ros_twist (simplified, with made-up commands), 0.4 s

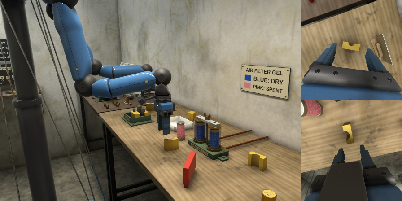R 399 -404 100, 0 1 -100, -11 -99 -1, 46. L 609 212 97, 23 38 -90, 86 -51 0, 81. Base. Camera -24 -1248 451, 39 89 -23, 91 -41 -5

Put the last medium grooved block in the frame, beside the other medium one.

right_twist: {linear: {x: 0.000, y: 0.000, z: 0.000}, angular: {x: 0.00, y: 0.00, z: 0.00}}
right_gripper: {position: 0.046}
left_twist: {linear: {x: 0.011, y: 0.022, z: -0.083}, angular: {x: -0.01, y: 0.03, z: 0.00}}
left_gripper: {position: 0.081}
cmd_vel: {linear: {x: 0.000, y: 0.000}, angular: {z: 0.000}}
